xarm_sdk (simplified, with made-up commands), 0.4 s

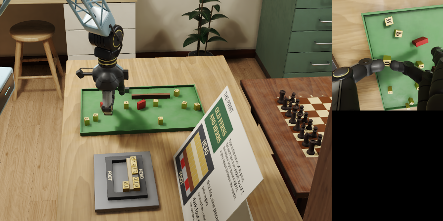R 492 212 79, 1 7 -100, -1 100 7, 10, tips 0 -18 158, 30 101 173, 0 15 160, -30 101 174. Camera 698 -1245 1030, -1 84 -55, 100 3 3
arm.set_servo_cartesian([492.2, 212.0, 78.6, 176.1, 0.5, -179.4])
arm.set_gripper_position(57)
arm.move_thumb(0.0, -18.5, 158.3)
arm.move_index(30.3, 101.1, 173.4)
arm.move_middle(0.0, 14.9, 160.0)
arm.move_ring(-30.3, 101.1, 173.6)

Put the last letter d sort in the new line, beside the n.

arm.set_servo_cartesian([517.2, 107.9, 85.1, 175.7, 0.1, -206.6])
arm.set_gripper_position(0)
arm.move_thumb(0.0, -12.5, 155.3)
arm.move_index(30.3, 96.5, 176.0)
arm.move_middle(0.0, 7.0, 156.0)
arm.move_ring(-30.3, 94.8, 176.1)
